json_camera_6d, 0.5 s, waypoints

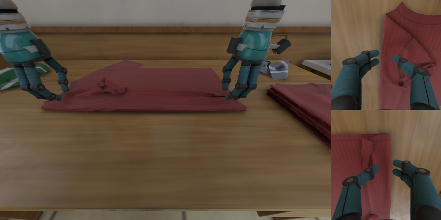R 190 -59 329, -1 75 66, 3 66 -75, 30, tips 0 -24 145, 12 23 146, -12 23 146. L -319 -56 331, 0 75 66, 0 -66 75, 30, tips 0 24 146, 12 -23 147, -12 -23 147. Base. Head 0 42. Camera 1051, 0 -74 -67
{"right": {"position": [0.190, -0.059, 0.329], "rotation": [1.000, -0.008, 0.030, 0.028, 0.663, -0.748], "gripper": 0.030, "thumb": [0.000, -0.024, 0.145], "index": [0.012, 0.023, 0.146], "middle": [-0.012, 0.023, 0.146]}, "left": {"position": [-0.319, -0.056, 0.331], "rotation": [-1.000, 0.002, 0.003, 0.001, -0.663, 0.749], "gripper": 0.030, "thumb": [0.000, 0.024, 0.146], "index": [0.012, -0.023, 0.147], "middle": [-0.012, -0.023, 0.147]}, "base": [0.000, 0.000, 0.000], "head": [-0.001, 0.733]}

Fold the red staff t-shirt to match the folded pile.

{"right": {"position": [0.190, -0.020, 0.360], "rotation": [1.000, -0.014, 0.025, 0.028, 0.663, -0.748], "gripper": 0.031, "thumb": [0.000, -0.024, 0.146], "index": [0.012, 0.023, 0.146], "middle": [-0.012, 0.023, 0.146]}, "left": {"position": [-0.319, -0.021, 0.366], "rotation": [-1.000, 0.001, 0.004, 0.002, -0.667, 0.745], "gripper": 0.030, "thumb": [0.000, 0.024, 0.146], "index": [0.012, -0.023, 0.147], "middle": [-0.012, -0.023, 0.147]}, "base": [0.000, 0.000, 0.000], "head": [-0.001, 0.733]}
